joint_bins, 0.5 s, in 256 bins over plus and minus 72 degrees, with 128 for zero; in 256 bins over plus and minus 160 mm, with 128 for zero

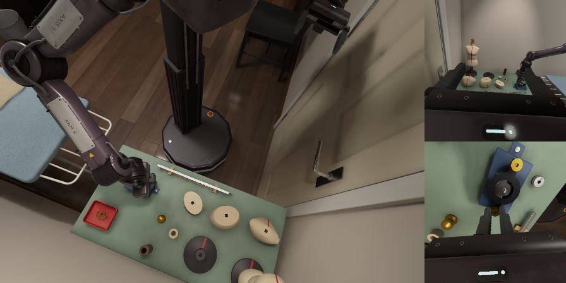R joints -29 57 -2 89 -54 -28 15, 260 -455 65, 0 1 -100, -84 55 0, 14. L joints -38 29 38 140 -65 31 -135, 326 149 483, 40 -91 -7, -91 -41 10, 110. Torso joints 931. Base. Camera 500 -417 886, -26 31 -92, 63 77 8

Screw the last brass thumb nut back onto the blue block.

129 102 154 125 115 108 212 21 128 128 128 128 128 128 128 255 129 128 128 128
